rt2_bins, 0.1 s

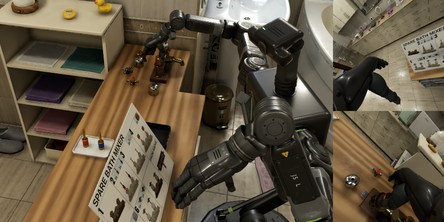R 374 -612 913, 0 0 -100, 98 -19 0, 41, tips 22 9 124, 15 85 126, 6 44 74, -10 40 66, -22 39 60. L 406 395 1214, 0 0 -100, -100 0 0, 96, tips 15 12 123, 21 -106 124, 4 -106 125, -13 -107 122, -28 -104 102. Base. Camera 579 870 1838, -14 -76 -64, -99 16 2

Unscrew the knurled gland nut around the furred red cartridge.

0 128 123 128 128 128 128 140 126 128 128 128 128 128 128 128 128 128 128 128 128 128 128 128 128 128 128 128 128 0 128 128 128 128 128 128 128 128 128 128 128 128 128 128 128 128 128 128
